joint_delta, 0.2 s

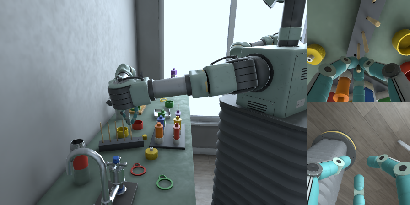R joints 114 52 -116 121 -108 92 -31, 415 -254 210, -1 0 -100, -38 -93 0, 31, tips 0 -24 147, 20 12 146, -20 12 146. L joints 72 57 -70 91 -136 114 21, 513 378 137, 1 -4 -100, 90 45 -1, 3, tips 0 9 148, 8 -5 148, -9 -5 148. Torso joints 412. Base. Camera -372 778 546, 81 -50 -31, -53 -85 -2

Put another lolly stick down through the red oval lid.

R500500500500500500500499i500500499m500500500 L500500500500500500500497t500496496i493503495m508504495 B500500500
